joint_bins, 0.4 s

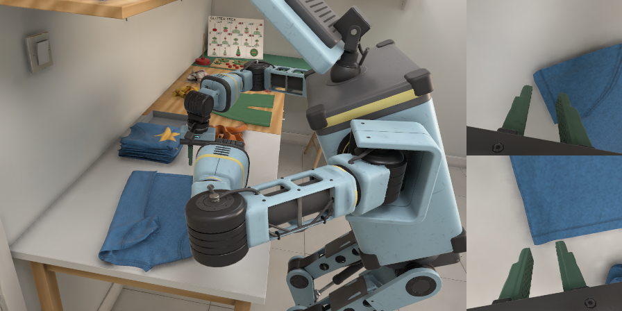R joints 113 33 -92 99 84 -85 -33, 512 -141 70, 0 0 -100, 99 16 0, 29. L joints 114 40 -97 129 79 -84 9, 373 141 66, 0 0 -100, 99 16 0, 31. Torso joints 372. Base. Camera 279 889 691, 9 -87 -49, -98 -15 9

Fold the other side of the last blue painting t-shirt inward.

114 122 123 120 115 139 128 67 114 129 119 120 109 137 123 71 128 128 128 128
